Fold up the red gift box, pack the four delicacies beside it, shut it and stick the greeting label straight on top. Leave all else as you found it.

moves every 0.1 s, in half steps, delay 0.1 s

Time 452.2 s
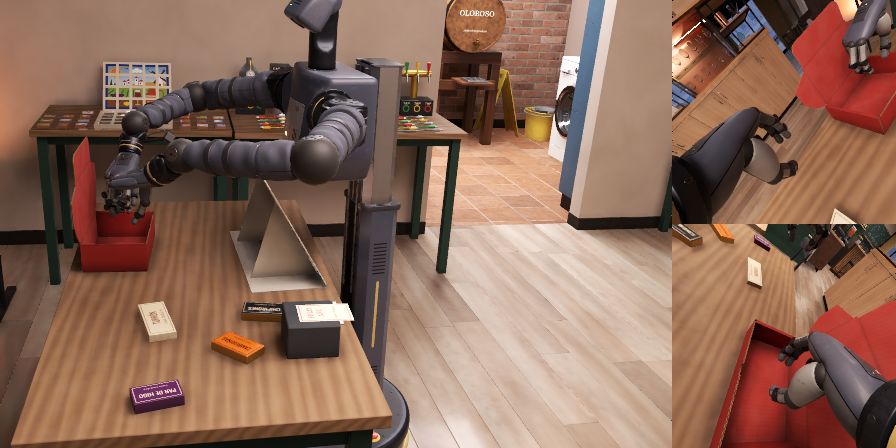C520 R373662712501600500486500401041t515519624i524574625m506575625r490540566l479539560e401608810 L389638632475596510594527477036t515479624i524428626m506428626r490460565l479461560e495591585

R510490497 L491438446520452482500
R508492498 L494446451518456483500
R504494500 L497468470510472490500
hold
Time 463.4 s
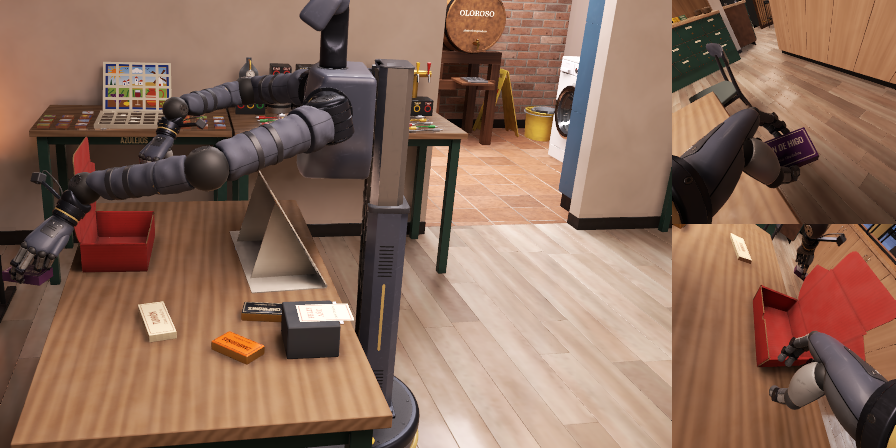C520 R384661753501600500459500409041t515519624i524574625m506575625r490540566l479539560e437607841 L337673624459591509521500598050t515486624i524422625m506421625r490457556l478458551e437610623

hold
hold
R501500502
L500498500
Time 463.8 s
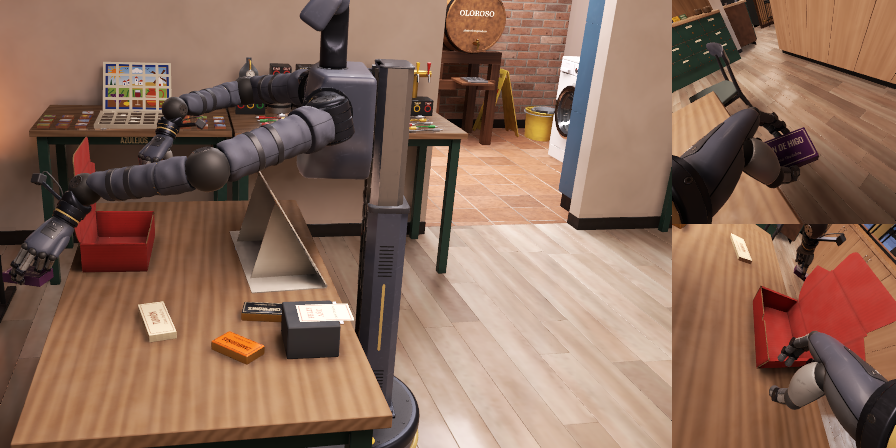C520 R384661753501600500459500409041t515519624i524574625m506575625r490540566l479539560e436607841 L337673623459591509521500598050t515486624i524422625m506421625r490457556l478458551e438610622

L500498500500498500500
L500498500
hold
L507496505500502500500
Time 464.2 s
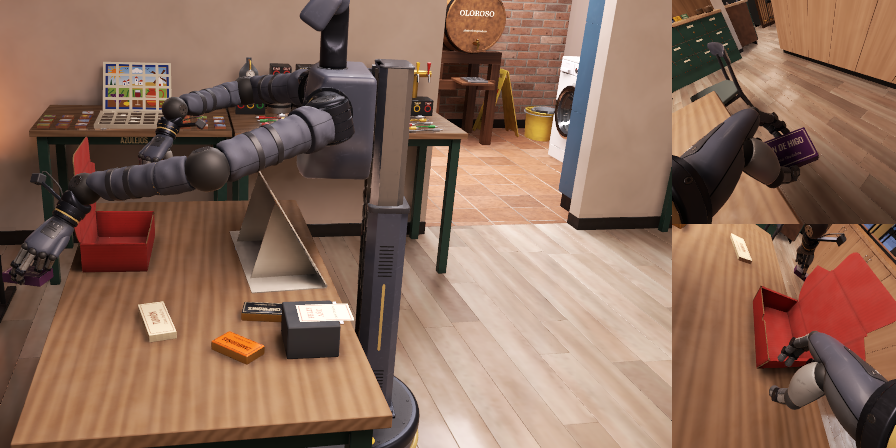C520 R384661753501600500459500409041t515519624i524574625m506575625r490540566l479539560e436607841 L337673623459591509520500598050t515486624i524422625m506421625r490457556l478458551e437610623

L540490528504518495500
L575482551510534493500
L589476564511542492500
L589476572510544493500e558478444
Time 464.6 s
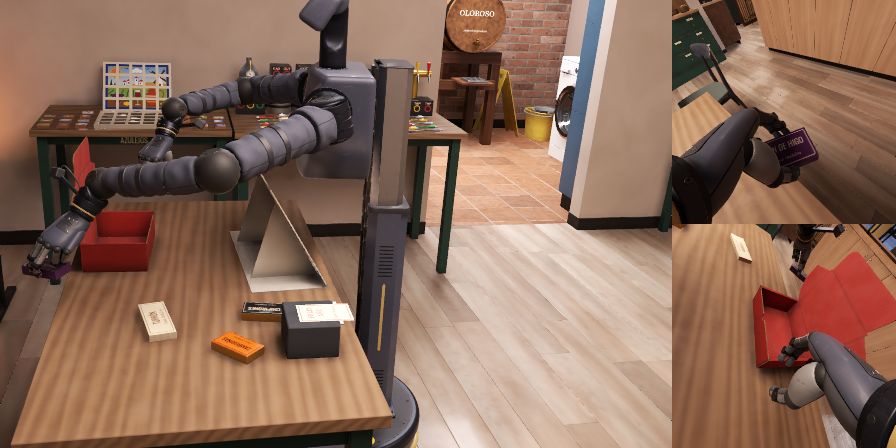C520 R384660753501600500459500409041t515519624i524574625m506575625r490540566l479539560e436607841 L350670633466592521540494591050t515486624i524422625m506421625r490457556l478458551e448607611

L580478582506548494500e552476454
L572480588505550497500e541482467
L561484597503550501500e525494482
L549484603502550504500e511496492
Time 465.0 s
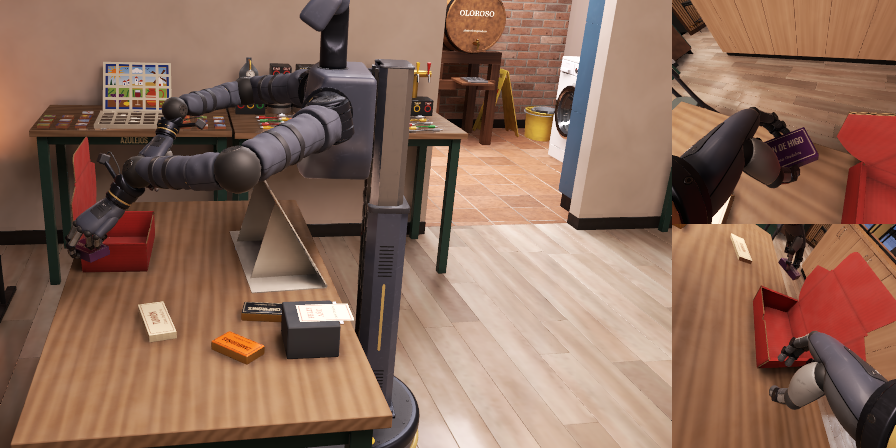C520 R384661753501600500459500409041t515519624i524574625m506575625r490540566l479539560e436607841 L366666652477591534569491571050t515486624i524422625m506421625r490457556l478458551e456603604

L534488609502546504500e489502508
L520492614501542506500e475506518
L507498619501540506500e462510530
L497504617501536506500e450514543
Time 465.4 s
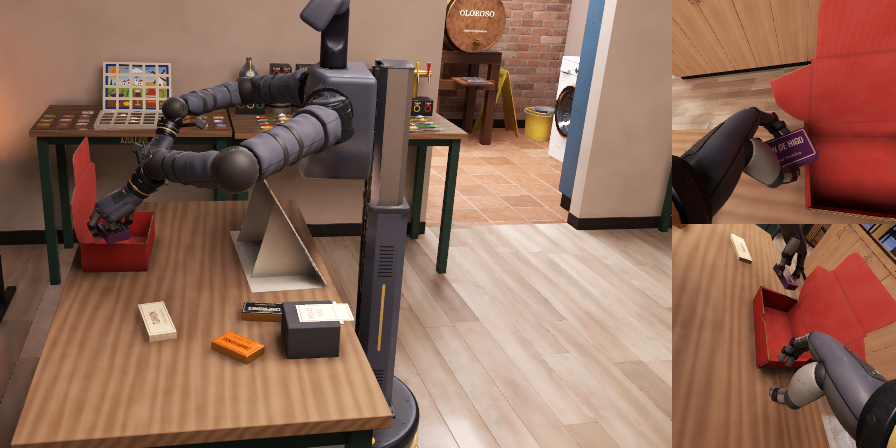C520 R384660753501600500459500409041t515519624i524574625m506575625r490540566l479539560e436607841 L372664677486590541589494545050t515486624i524422625m506421625r490457556l478458551e452605607

L490506617501530506500e445514550
L486508614498528505500e442518561
L480510615498524505500e441516568
L476512615498522505500e442514577
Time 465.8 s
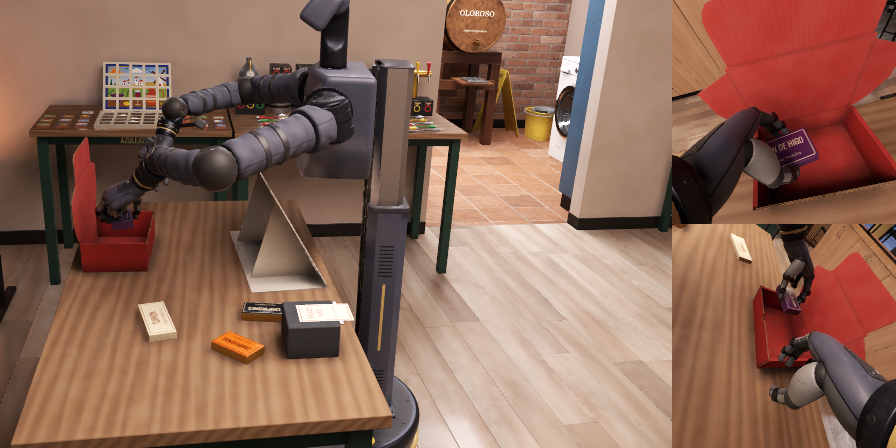C520 R384660753501600500459500409041t515519624i524574625m506575625r490540566l479539560e436607841 L369666703491590542597498525050t515486624i524422625m506421625r490457556l478458551e439608620

L475512614497520504500e444514585
L477512605497518504500e453514582
L485508565e473506551
Le492504518
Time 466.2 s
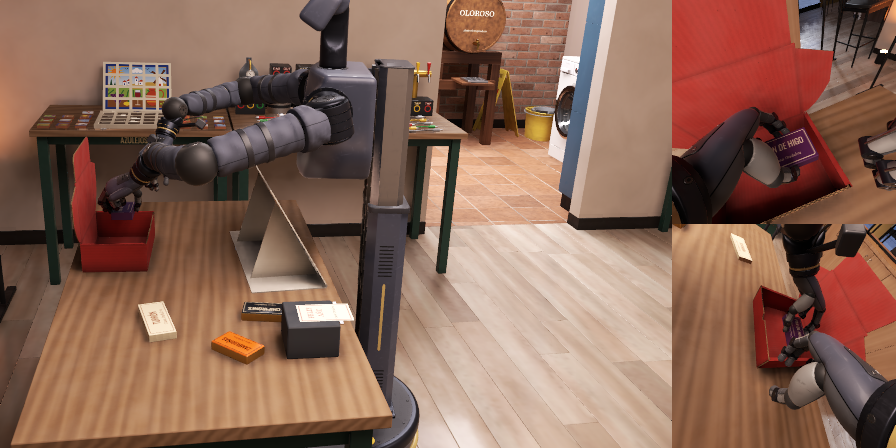C520 R384661753501600500459500409041t515519624i524574625m506575625r490540566l479539560e436607841 L364669724495591542599500512050t515486624i524422625m506421625r490457556l478458551e429610636

L500498496500500500500
L503498496
hold
L500502500
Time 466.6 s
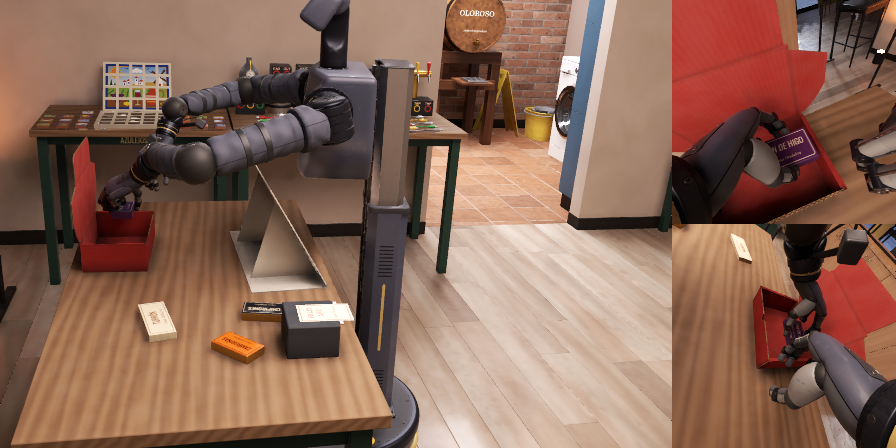C520 R384660753501600500459500409041t515519624i524574625m506575625r490540566l479539560e436607841 L364669724495591542599500512050t515486624i524422625m506421625r490457556l478458551e429611636

L499520494500498500500
L500540487500496500500
L501556490
L500566496e507534510
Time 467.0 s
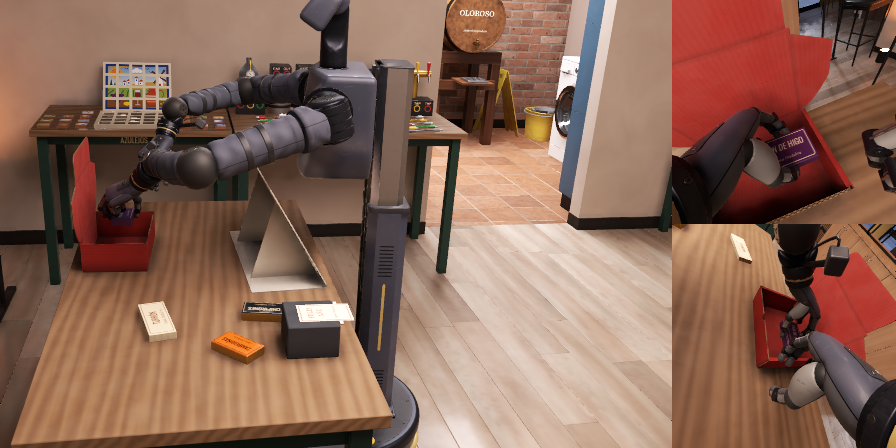C520 R384660753501600500459500409041t515519624i524574625m506575625r490540566l479539560e436607841 L364677722494591542599500514050t515486624i524422625m506421625r490457556l478458551e430615637

L500570500e506534515
L501566502e506534515
L502548499
L502526499
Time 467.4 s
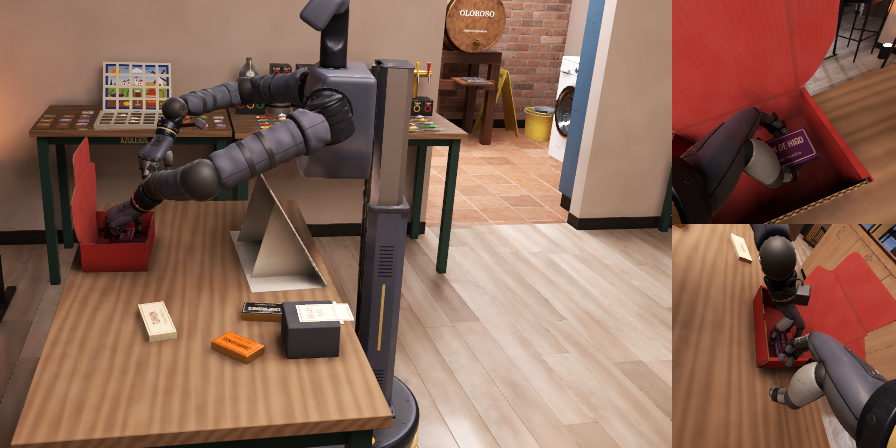C520 R384661753501600500459500409041t515519624i524574625m506575625r490540566l479539560e436607841 L364691722494591542599500514050t515486624i524422625m506421625r490457556l478458551e432622640

L500510500
hold
hold
hold
L502502499t500494500i500503500m500504500
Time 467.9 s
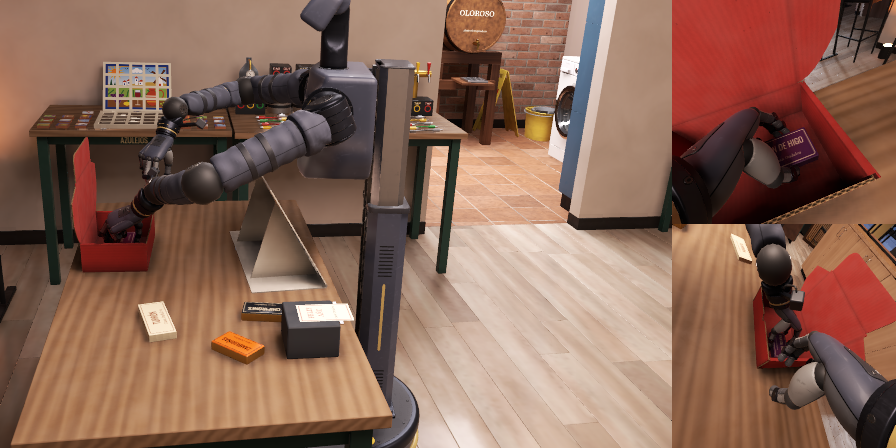C520 R384660753501600500459500409041t515519624i524574625m506575625r490540566l479539560e436607841 L364691722494591542599500514050t515486624i524422625m506422625r490457556l478458551e432623640

L502500499t500499500i500499500m500500501
L500494500t500501500i500498500m500498500
L500484500t500502500i500497500m500497500
L500464500t500503500i500497500m500497499
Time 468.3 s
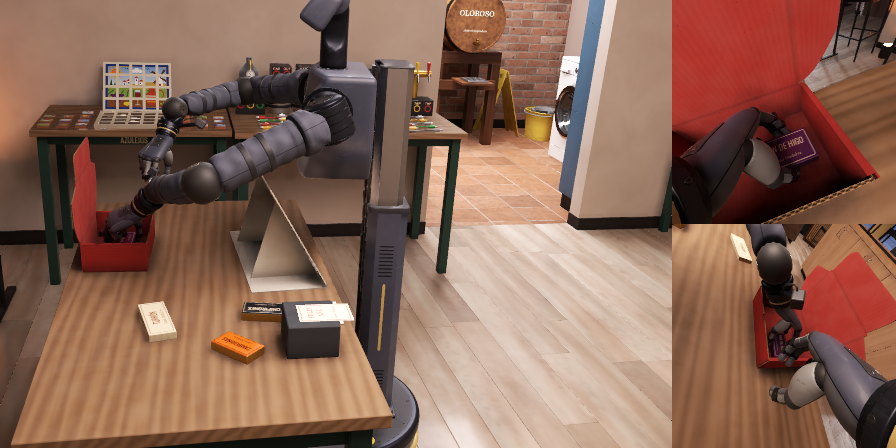C520 R384661753501600500459500409041t515519624i524574625m506575625r490540566l479539560e436607841 L364690722494591542599500514055t515489624i524419625m506419626r490457556l478458551e432622640

L500446500t500507500i500493500m500493500r500501502l500501501
L502434499t500515500i500485500m500485500r500503503l501503503e491460487
L504430500t500520499i499482500m500479500r500502506l501502505e493456483
L513434495501500502500r500501504e499464478
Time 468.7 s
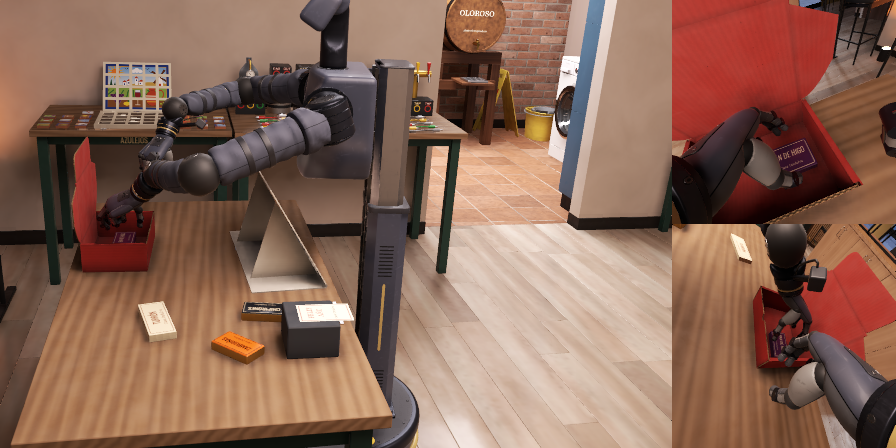C520 R384660753501600500459500409041t515519624i524574625m506575625r490540566l479539560e436607841 L365677722494591542599500514084t515503624i524404626m507404626r490460559l479461554e430615636

L522440486504500503500r500500503
L535456456506500506500i500496500r500500502l500499503
L548474424509500509500r500500502l500500504
L559490402513498511500r500500502l500500503e582502399
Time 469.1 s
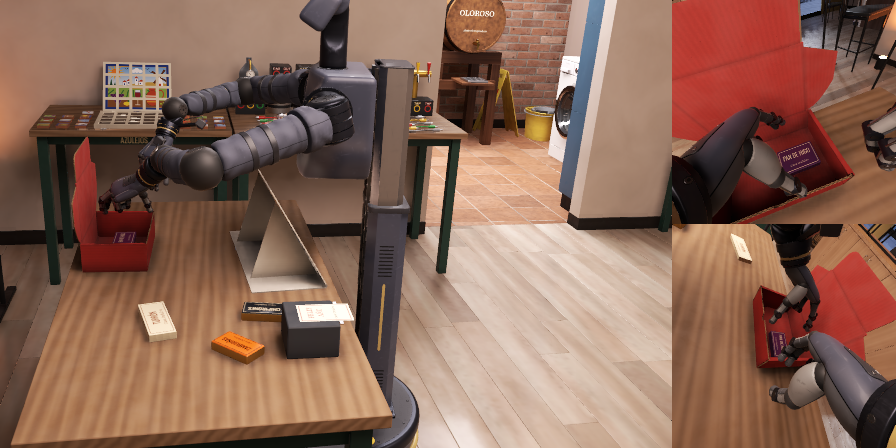C520 R384661753501600500459500409041t515519624i524574625m506575625r490540566l479539560e436607841 L372667713490589545599504514096t515511623i524396625m507396625r490460563l478460558e437612623

L565498392513496511500r500500502e598502399
L568506391511494508500r500500502e609502407
L569508392507490505500r500500502e611494420
L571508396506488503500e613486432
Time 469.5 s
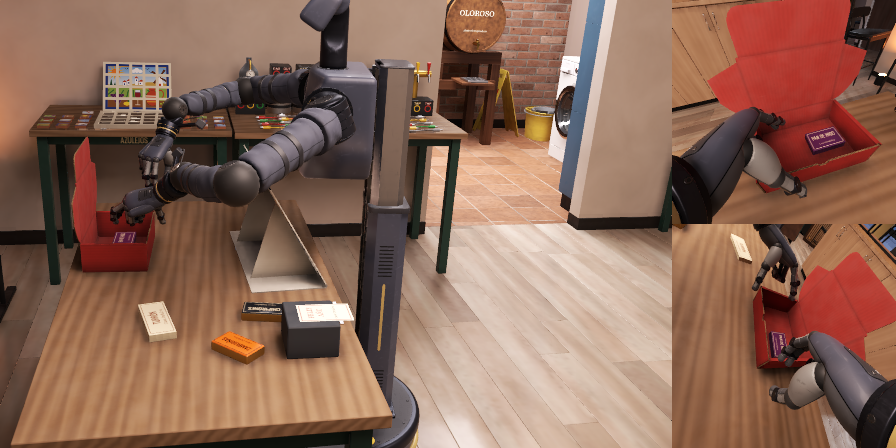C520 R384661753501600500459500409041t515519624i524574625m506575625r490540566l479539560e436607841 L386667690481584551597510520096t515511623i524397625m507396625r490460566l478461559e461611603

L572510398505486502500e614476441
L575512398504482500500e612466451
L576514400504480498500
L574514401502480495500
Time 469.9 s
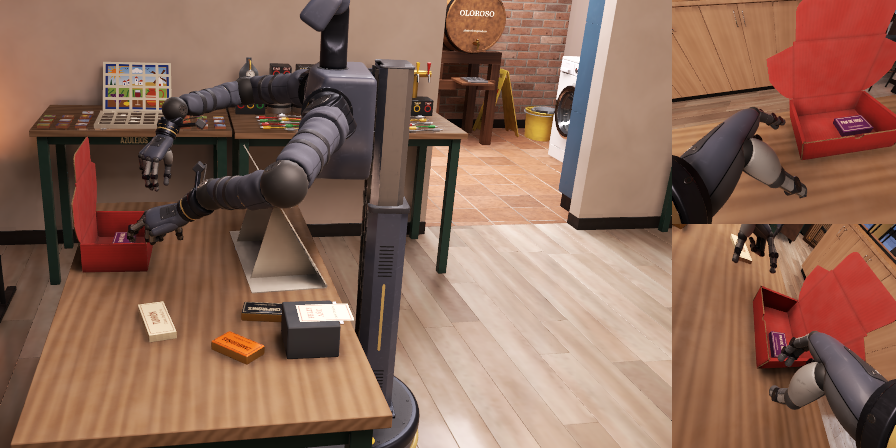C520 R384660753501600500459500409041t515519624i524574625m506575625r490540566l479539560e436607841 L402669667474582551594510533096t515511623i524397625m507396625r490460566l478461559e485605592

L576514400499480494500
L577514402496478493500
L578516404494476489500
L575516403493474488500
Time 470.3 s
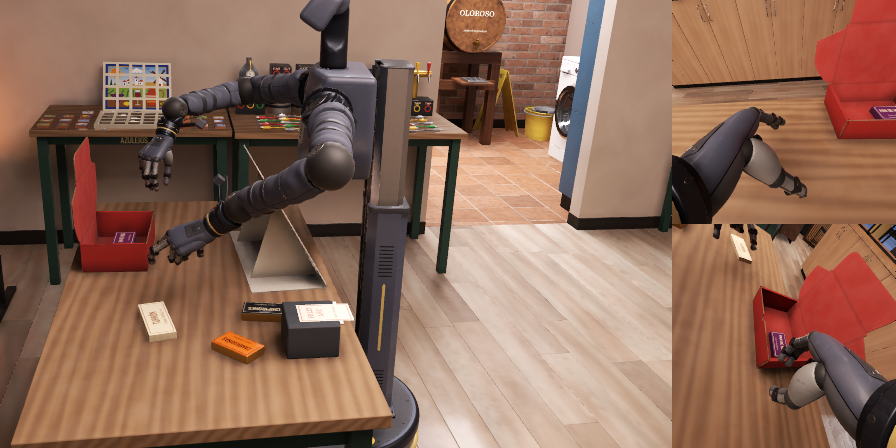C520 R384660753501600500459500409041t515519624i524574625m506575625r490540566l479539560e436607841 L419672645470585544587505549096t515511623i524397625m507396625r490460566l478461559e505592589

L573514404492474486500
L573512404490476485500
L572512402489476483500
L571510400485474481500e548454517
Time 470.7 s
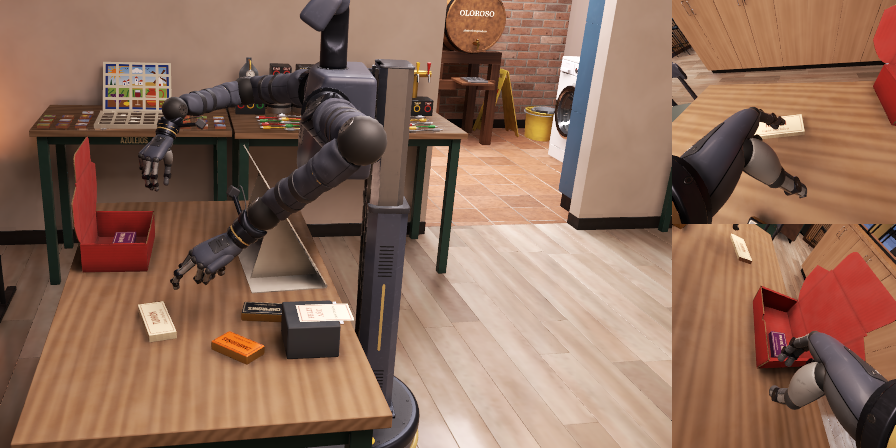C520 R384661753501600500459500409041t515519624i524574625m506575625r490540566l479539560e436607841 L435675623472590533577500564096t515511623i524397625m507396625r490460566l478461559e519580592

L569508399481476478500e541458517
L566504399480476475500e522458515
L563504398476478472500
L559500398471480468500
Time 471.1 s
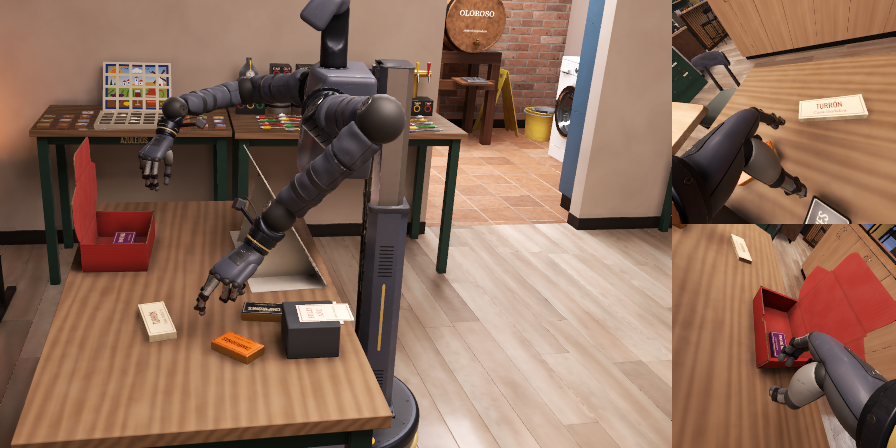C520 R384660753501600500459500409041t515519624i524574625m506575625r490540566l479539560e436607841 L450677600485598514563499577096t515511623i524397625m507396625r490460566l478461559e525571595

L552496402471482468500
L531496440482488480500
L510498481
hold
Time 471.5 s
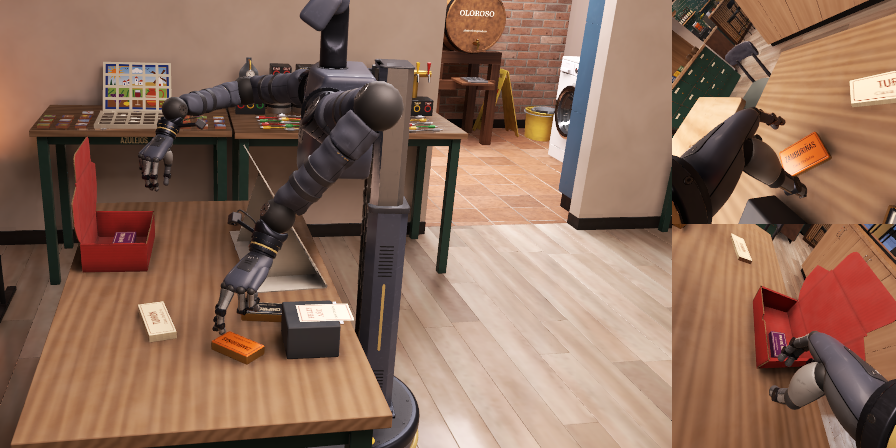C520 R384661753501600500459500409041t515519624i524574625m506575625r490540566l479539560e436607841 L458676586500600500556500583096t515511623i524397625m507396625r490460566l478461559e523567596

hold
hold
hold
L497528499500502500500t500491501i500504500m500505500
L496556500500504500500i500504500
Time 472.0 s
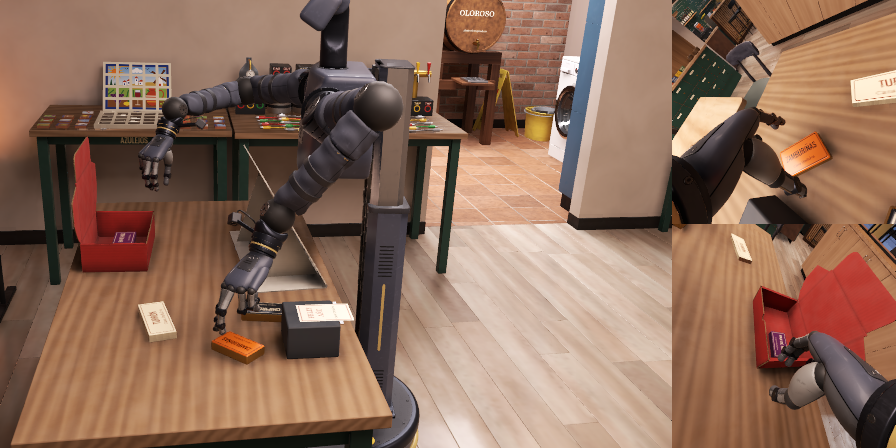C520 R384660753501600500459500409041t515519624i524574625m506575625r490540566l479539560e436607841 L458677586500600500556500583096t515511623i524397625m507396625r490460566l478461559e522569595

L496566500i500502500m500505500
L500558500t500495500m500505500
L501542502t500495500m500505500
L501526502t500495500i501494498m500505500
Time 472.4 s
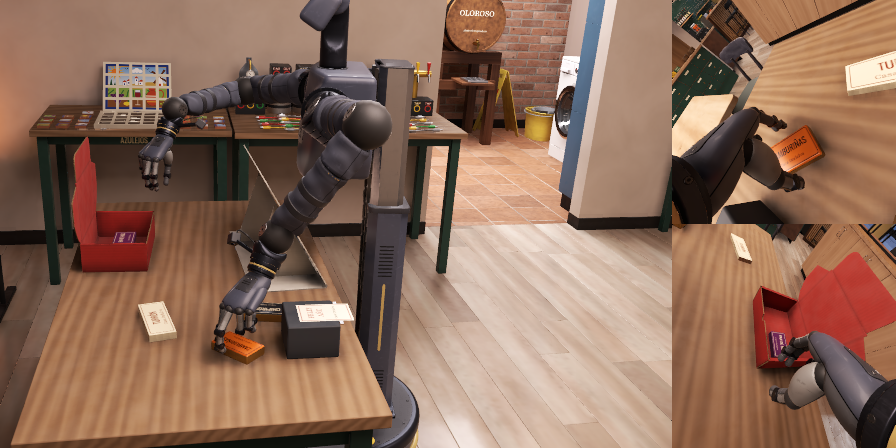C520 R384661753501600500459500409041t515519624i524574625m506575625r490540566l479539560e436607841 L457690586500600500558500582082t515501624i523405627m506403625r490460566l478461559e517578592

L500512500t500494500i501491498m500505500
L502504499t500495500m500505500
Lt500495500m500505500
Lt500495500m500505500
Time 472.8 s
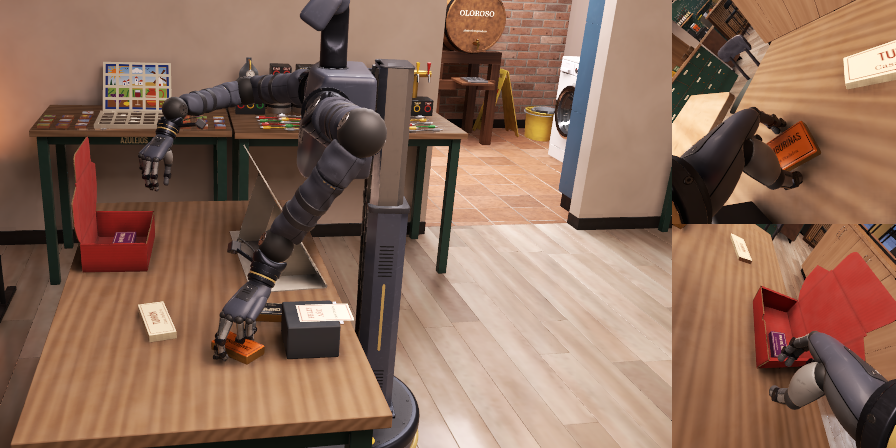C520 R384661753501600500459500409041t515519624i524574625m506575625r490540566l479539560e436607841 L457693586500600500558500582076t515494624i524399626m506409625r490460566l478461559e516579591

Lt500495500m500505500
Lt500496500m500505500
Lt500496500m500505500
Lt500496500m500505500
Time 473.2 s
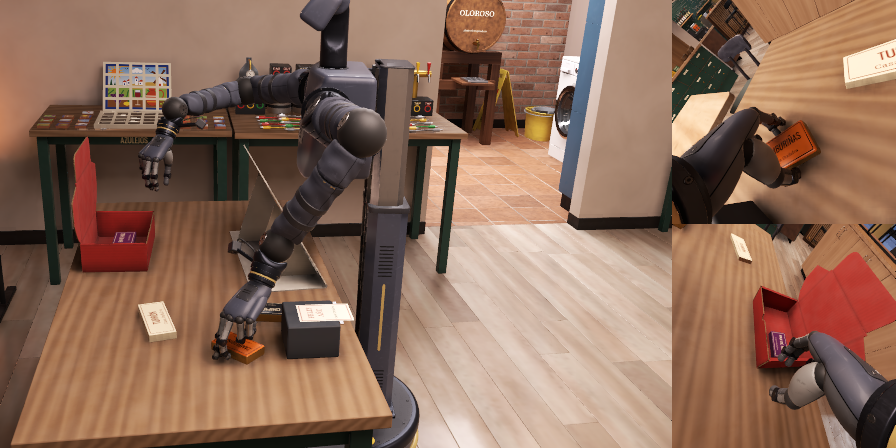C520 R384661753501600500459500409041t515519624i524574625m506575625r490540566l479539560e436607841 L457693586500600500558500582067t515488624i524398626m506416625r490460566l478461559e516579592

Lm500505500
Lt500499500i500499500m500501500
Lt500495500i500502501m500503500r500500498l501500499
Lt500489499i499505501m500505499r500500497l501500497
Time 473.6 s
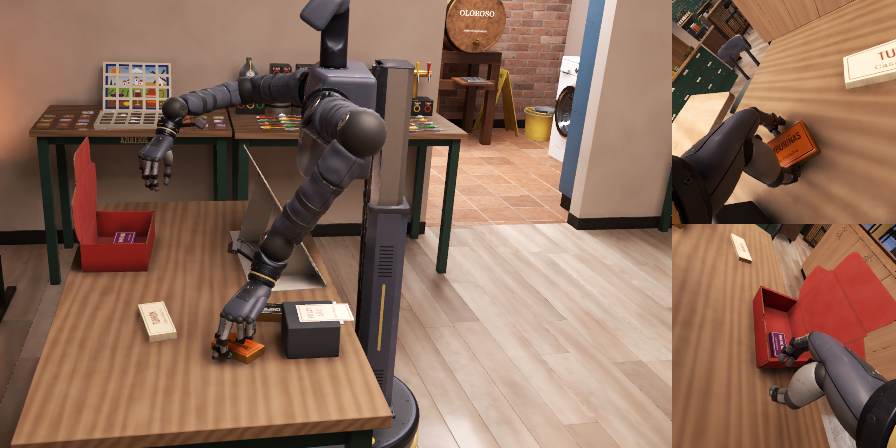C520 R384660753501600500459500409041t515519624i524574625m506575625r490540566l479539560e436607841 L457693586500600500558500582066t515488624i524398625m506417626r490460566l479461559e516579592

Lt500488499m500506499
Lt500489499i500503501m500507499r500500497
Lm500509499r500500497l500500498
L500498500i500498500l500500498
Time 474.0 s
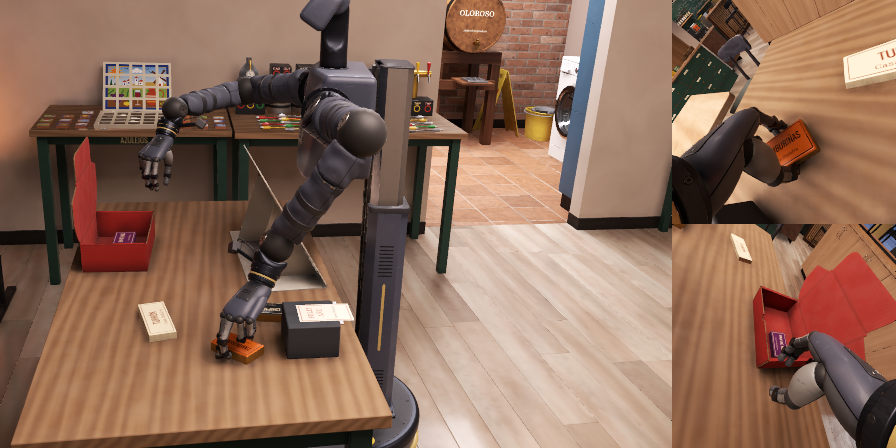C520 R384660753501600500459500409041t515519624i524574625m506575625r490540566l479539560e436607841 L457693586500600500558500582059t516485624i523405627m506417626r490460562l479461556e516579592

L500496500m500509498r500500497l500499498
Lt499490499r500500497l501499498
hold
Li500501500m500509498r500499498l500499498
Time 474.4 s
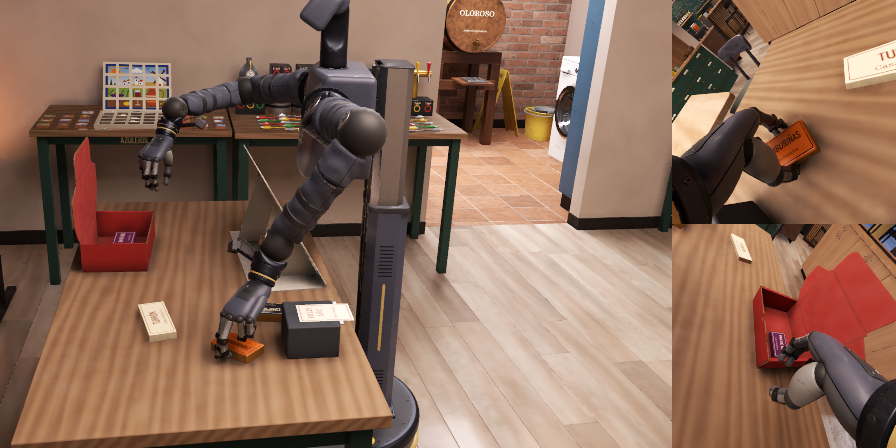C520 R384660753501600500459500409041t515519624i524574625m506575625r490540566l479539560e436607841 L457692586500600500558500582060t516485625i523404627m506417625r491460559l479460553e516579592

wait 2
Lt500495499m500505499
Lt500499500i500499500m500500501r500501501l500500501
Lt500502500i500498500m500499500
Lt500503500i500497499m500497500
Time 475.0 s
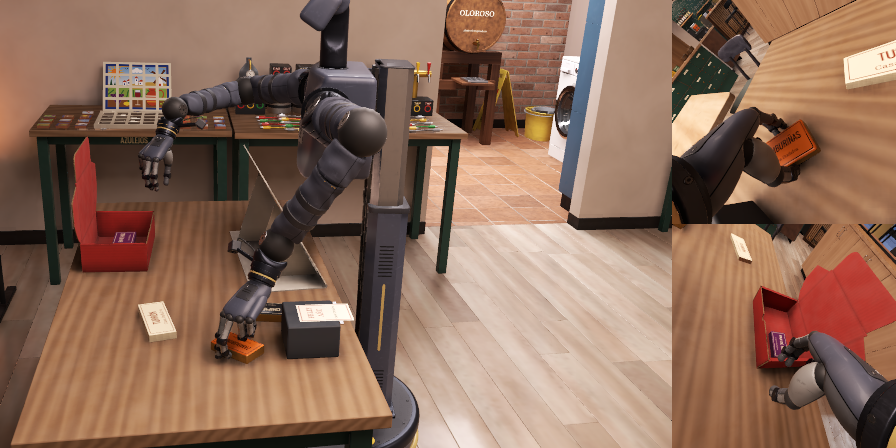C520 R384660753501600500459500409041t515519624i524574625m506575625r490540566l479539560e436607841 L457692586500600500558500582061t516486624i523405627m506415626r491460558l478459553e516579592

Lt500504500m500497499
Lt500510500i500496499m500491500r500500502l500501501
Lt500512500i501492498m500492500
Li501491498r499499504l501502503
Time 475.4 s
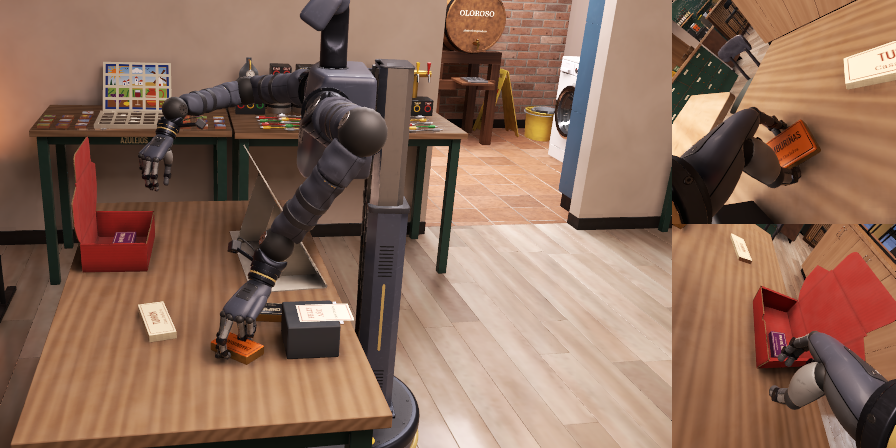C520 R384660753501600500459500409041t515519624i524574625m506575625r490540566l479539560e436607841 L457692586500600500558500582072t516493625i523403627m506409626r491460560l478459554e516579592

Li501496499r500500504l501502503
Li500501500r500499503l501501503
Lr500500502l500500502
Li500502500r500500502l500500502
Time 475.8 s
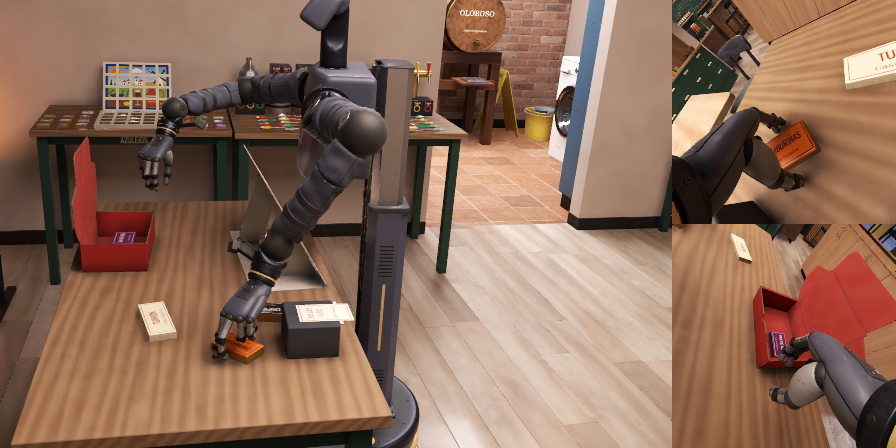C520 R384661753501600500459500409041t515519624i524574625m506575625r490540566l479539560e436607841 L457692586500600500558500582083t516500624i524400626m507406626r490460564l479461558e516579592

Lt499501500i500505500
Li500506500l500500502
Lr500500501
Lt500495500i500503500m500505500
Lt500495500i500503500
Lm500505500
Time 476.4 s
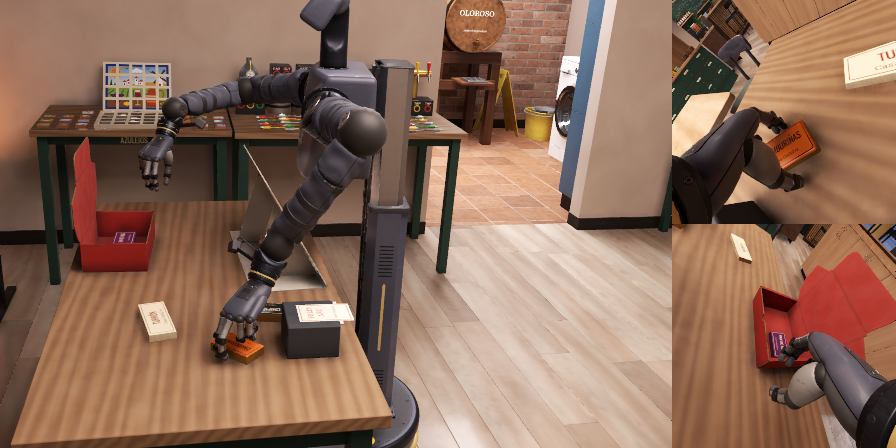C520 R384660753501600500459500409041t515519624i524574625m506575625r490540566l479539560e436607841 L457692586500600500558500582075t515498624i523407626m506409626r490460566l479461560e516579592

Lt500496500i500503500m500505500
Lt500496500i500503500m500505500
Lt500496500m500505500
Lt500496500i500503500m500505500
Lt500496500i500503500m500501500
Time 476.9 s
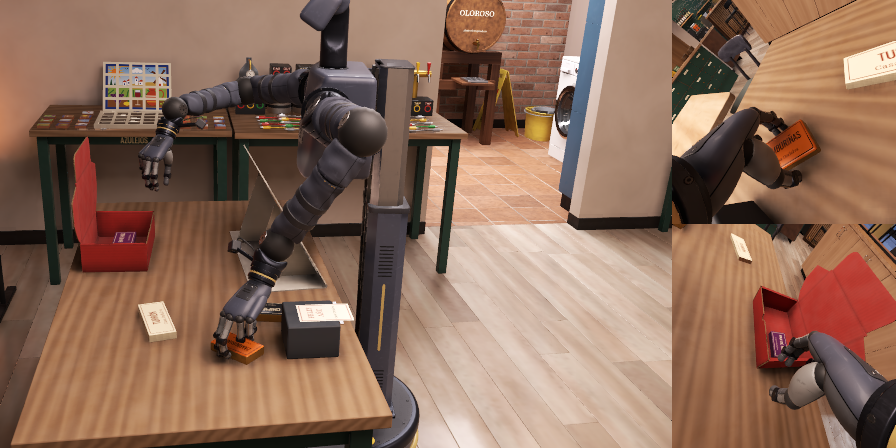C520 R384660753501600500459500409041t515519624i524574625m506575625r490540566l479539560e436607841 L457692586500600500558500582065t515493624i523411626m506415626r490460566l479461560e516579592

Lt500496500
Lt500496500i500503500
Lt500496500i500503500
Lt500496500i500503500
Lt500501500i500503500
Li500504500
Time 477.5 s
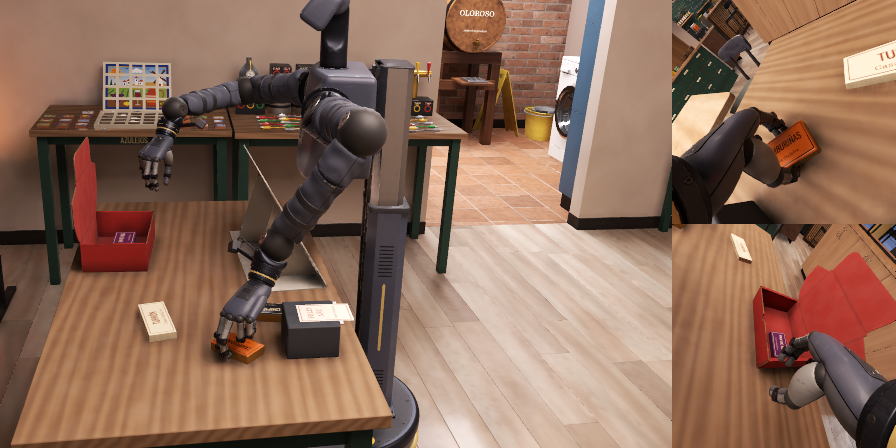C520 R384660753501600500459500409041t515519624i524574625m506575625r490540566l479539560e436607841 L457692586500600500558500582057t515487624i523416626m506416626r490460566l479461560e516579592

Lt500497500i500500499m500502500
Lt501491499i500502499m500505499r500499498l500499498
Lt501486499i500504500m500507499r500500497l501500497
Li500506500l501500497
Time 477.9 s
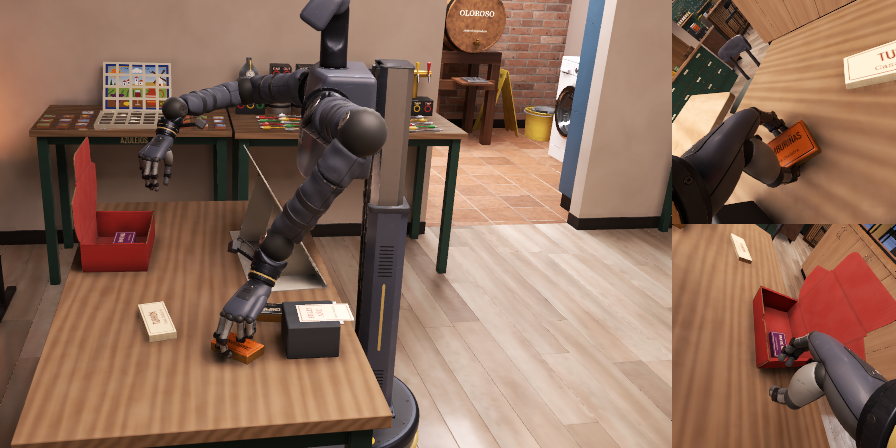C520 R384660753501600500459500409041t515519624i524574625m506575625r490540566l479539560e436607841 L457692586500600500558500582055t515486624i524416625m506417625r490459564l479461558e516579592

Lt500487499i500508500m500508499r500500497l501500497
Lr500500497
Ll500500498
Lt501487498r500500497l500500498
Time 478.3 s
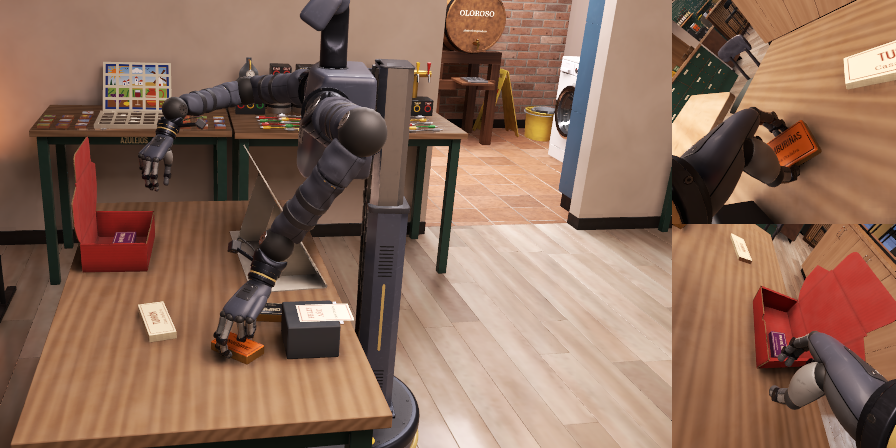C520 R384660753501600500459500409041t515519624i524574625m506575625r490540566l479539560e436607841 L457692586500600500558500582054t515486625i524418625m507418625r491460560l479461554e516579592

hold
Lr499500497l500499498
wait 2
L493474508r500499499l500499499
L483452518501500502500
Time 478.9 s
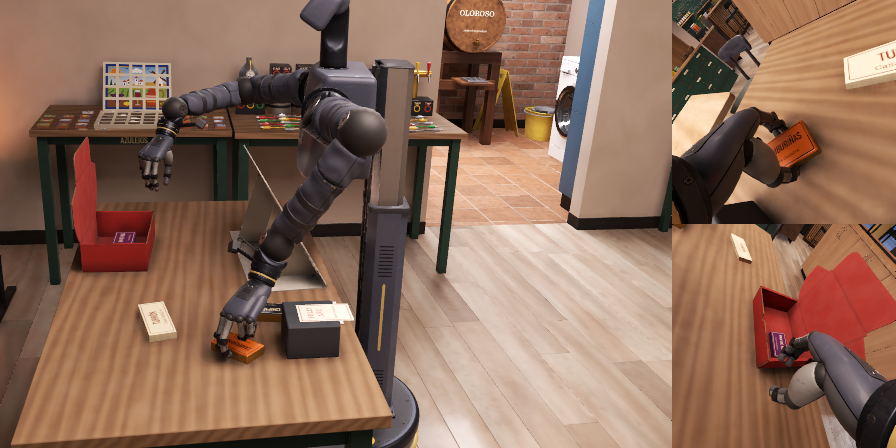C520 R384661753501600500459500409041t515519624i524574625m506575625r490540566l479539560e436607841 L457690586500600500558500582054t515486624i524418625m507418626r490460558l478459552e517578592

L465454540502500508500
L445468562502500512500r500499499l500499499
L429478575503500514500
L420482584504502516500
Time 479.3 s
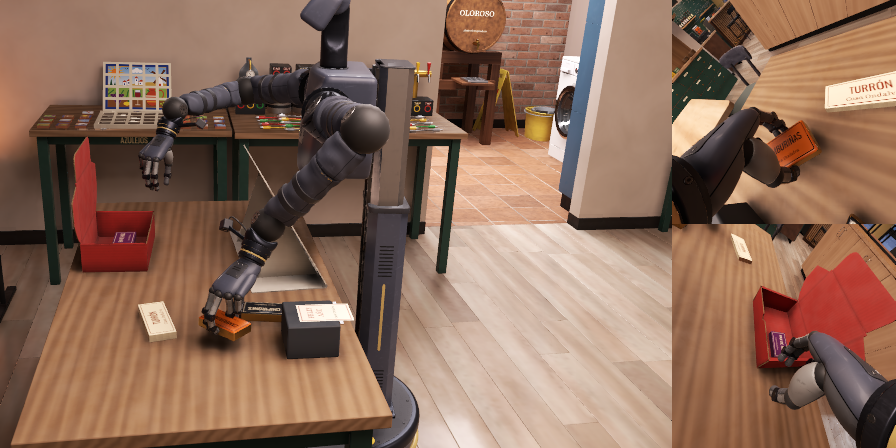C520 R384660753501600500459500409041t515519624i524574625m506575625r490540566l479539560e436607841 L445683598492600502557503582054t515486624i524418625m507418626r490459557l478458551e515580591

L419482587503504514500r500498499
L421478586504506512500
L421476586505508509500
L421474586505510509500
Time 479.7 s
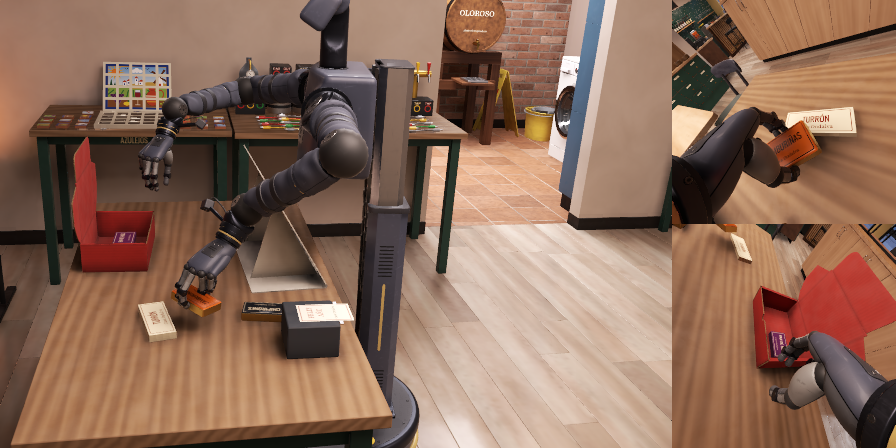C520 R384660753501600500459500409041t515519624i524574625m506575625r490540566l479539560e436607841 L428678617483598505560506580054t515486624i524418625m507418626r490457556l478458551e504592589

L423472585504514507500
L423470585505516504500
L421470586504518503500
L421470586502520499500
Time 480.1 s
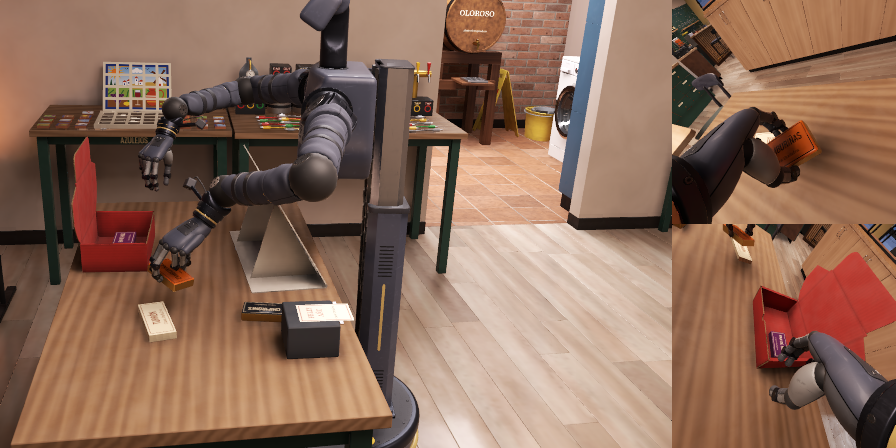C520 R384660753501600500459500409041t515519624i524574625m506575625r490540566l479539560e436607841 L410672636481598510569506572054t515486624i524418625m507418626r490457556l478458551e489605591

L424468586503522496500e410536528
L425470588502526495500
L426472590498530492500
L428476593495532491500
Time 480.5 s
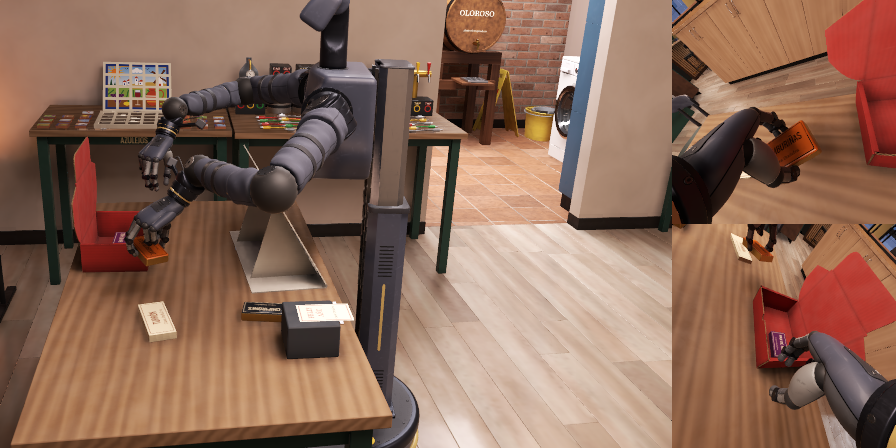C520 R384661753501600500459500409041t515519624i524574625m506575625r490540566l479539560e436607841 L394666656488598514582502557054t515486624i524418625m507418626r490457556l478458551e469613599

L430484597493532492500
L431492599491534491500e405512567
L433502600489536492500e410506573
L437512602488536495500e418508580
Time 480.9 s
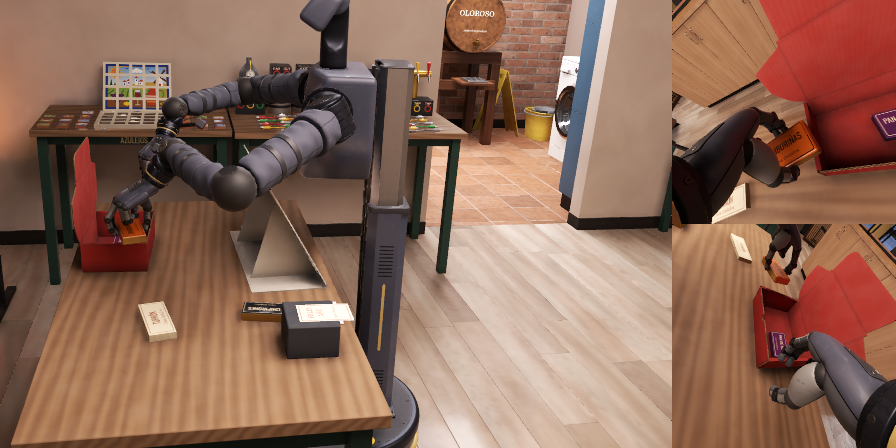C520 R384660753501600500459500409041t515519624i524574625m506575625r490540566l479539560e436607841 L379664678498600509594499534054t515486624i524418625m507418626r490457556l478458551e448616614

L441524602487532498500e426510585
L447528595487528500500
L468518558492518502500
hold
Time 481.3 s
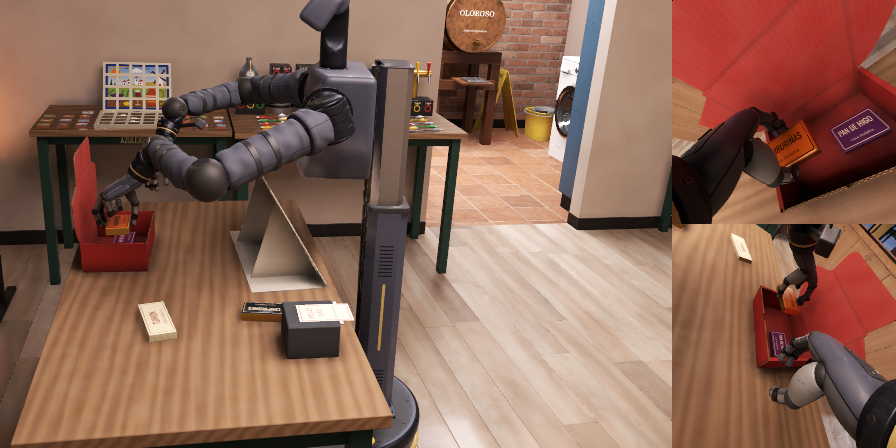C520 R384661753501600500459500409041t515519624i524574625m506575625r490540566l479539560e436607841 L369669696501600500599499515054t515486624i524418625m507418626r490457556l478458551e436617628

L501500497
hold
L502504499
L500524500
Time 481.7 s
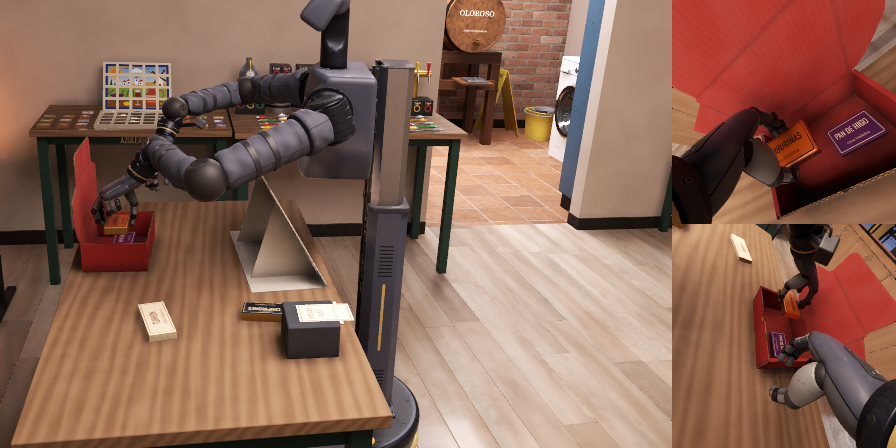C520 R384660753501600500459500409041t515519624i524574625m506575625r490540566l479539560e436607841 L368669696500600500599500514054t515486624i524418625m507418626r490457556l478458551e435618630

L500544500
L500558500
L500566500
L500568500e506524511
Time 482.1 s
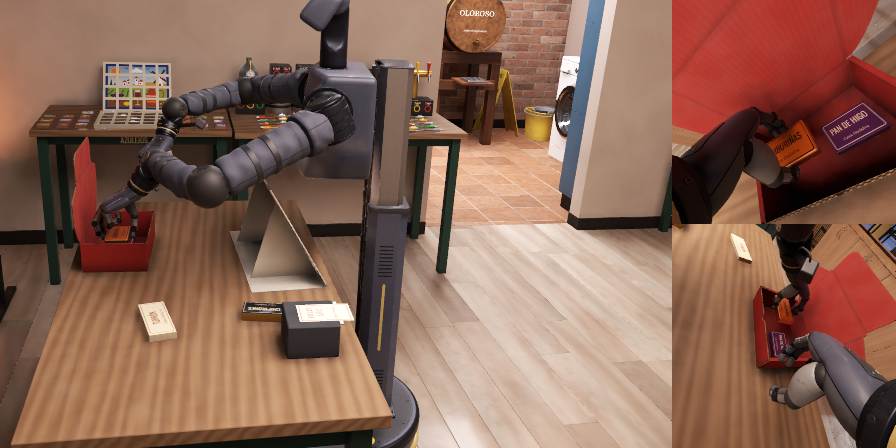C520 R384660753501600500459500409041t515519624i524574625m506575625r490540566l479539560e436607841 L368681696500600500599500514054t515486624i524418625m507418626r490457556l478458551e437624632

L500564500
L500544500
L502526499
hold
